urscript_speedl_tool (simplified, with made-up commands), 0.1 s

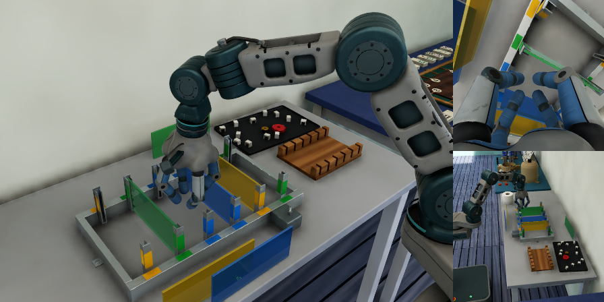R -68 542 679, -8 100 4, -39 -7 92, 26, tips 0 -23 158, 23 0 158, 0 23 157, -23 0 158. Base. Camera 692, 1 54 84, 100 -2 0

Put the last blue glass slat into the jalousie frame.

speedl(in_tool([-0.079, -0.093, -0.013, -0.01, 0.12, -0.71]), a=5)
rq_move(212)
set_thumb([0.000, 0.000, 0.000])
set_index([0.000, 0.000, 0.000])
set_middle([0.000, 0.000, 0.000])
set_ring([0.000, 0.000, 0.000])
set_base([0.000, 0.000, 0.00])
